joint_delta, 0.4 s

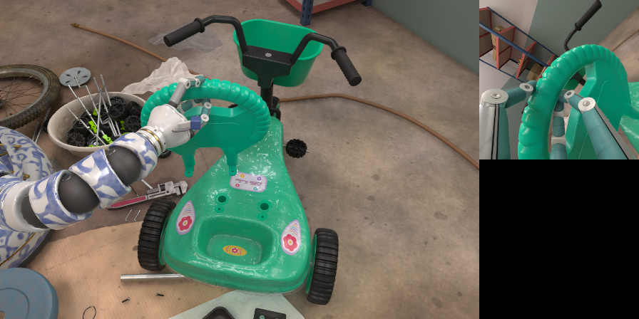R joints 72 3 4 29 94 -29 120, 566 -541 566, 95 29 -6, -4 -10 -99, 20, tips 0 -43 145, 4 2 147, -6 2 148. Torso joints 132. Camera 198 -1095 1136, 42 50 -76, 76 -65 1

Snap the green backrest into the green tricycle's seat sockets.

R455516539491448542539523t500534488i462478459m540478458 T501
